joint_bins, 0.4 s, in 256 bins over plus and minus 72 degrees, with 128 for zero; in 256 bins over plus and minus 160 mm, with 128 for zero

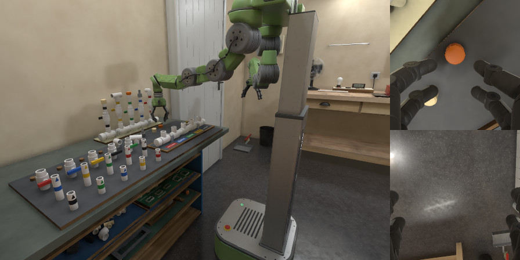R joints 63 -23 84 56 110 159 57, 261 -543 164, 0 0 -100, 99 -16 0, 126, tips 18 -74 147, 18 74 147, -18 74 147, -18 -74 147. L joints -9 43 24 24 36 -111 90, 663 106 75, -1 0 -100, -71 -71 1, 42, tips 18 29 147, 18 -29 146, -18 -29 146, -18 29 146. Torso joints 729. Base. Camera -232 1053 417, 52 -80 -31, -84 -54 -2

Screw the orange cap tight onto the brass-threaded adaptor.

128 128 128 128 128 128 128 255 128 128 128 128 128 128 128 128 128 128 128 128 127 130 122 125 123 138 144 84 128 128 128 128 128 128 128 128 128 128 128 128 128 128 128 128
